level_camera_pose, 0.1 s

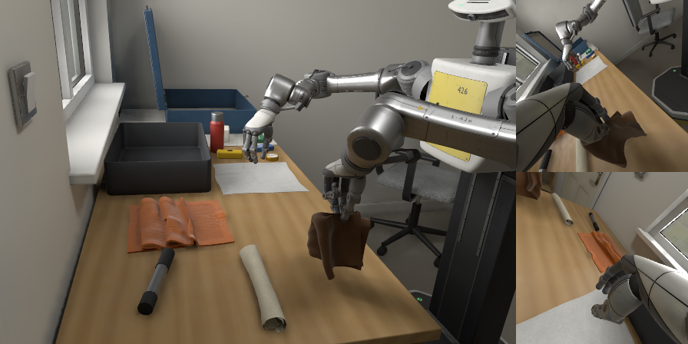R 22 438 1265, 0 100 0, -67 0 -75, 29, tips 15 28 134, 25 73 135, 7 73 135, -11 43 71. L 198 395 797, 1 100 0, 24 0 -97, 0, tips 17 -44 133, 26 -60 135, 7 -60 134, -11 -47 60. Base. Camera 551, 2 36 93, 100 -5 0
R506610566500600500433500425029t500500500i500500500m500500500r500500500 L550599449501600500524500403000t500500500i500500500m500500500r500500500 B500500500

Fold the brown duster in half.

Rt500501499i501500500m500499499r500501500 Lt502479491i498511496m499510495
